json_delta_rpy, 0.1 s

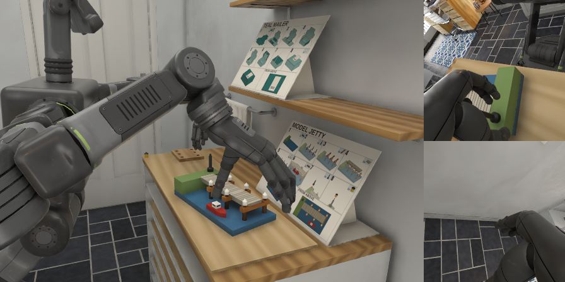R 400 -423 1053, 0 0 -100, 91 -42 0, 96, tips 15 -12 123, 21 106 124, 4 106 125, -13 107 122, -28 104 102. L 430 327 921, 1 0 -100, 48 88 1, 45, tips 16 -17 124, 24 -77 125, 6 -77 126, -10 -40 65, -22 -39 59. Base. Camera 241 -919 1295, 18 95 -27, 98 -18 0

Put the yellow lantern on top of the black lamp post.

{"right": {"position": {"x": -0.2, "y": 0.4, "z": 0.2}}, "left": {"position": {"x": -13.8, "y": 24.1, "z": -3.7}, "rotation": {"roll": 0.1, "pitch": -0.1, "yaw": 7.9}}}
